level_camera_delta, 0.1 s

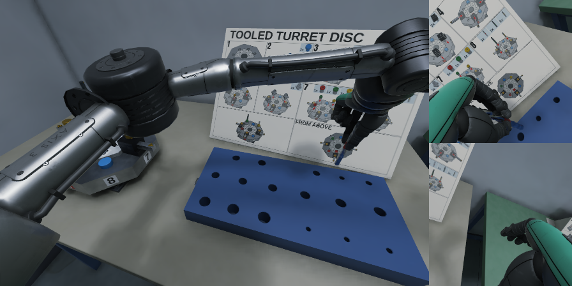R 473 83 87, -1 100 0, 67 0 74, 96, tips 15 -12 123, 21 106 124, 4 106 125, -13 107 122, -28 104 102. L 284 264 303, 0 100 1, -52 0 -85, 2, tips 16 -37 124, 24 -53 125, 7 -56 125, -10 -41 60, -22 -40 55. Base. Head 17 32. Camera 388, -3 64 77, 100 5 0

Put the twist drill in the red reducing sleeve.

R499499500500500500500 L434490509500494500498t500496499i500500500m500504498r500500500l500501500 B500500500
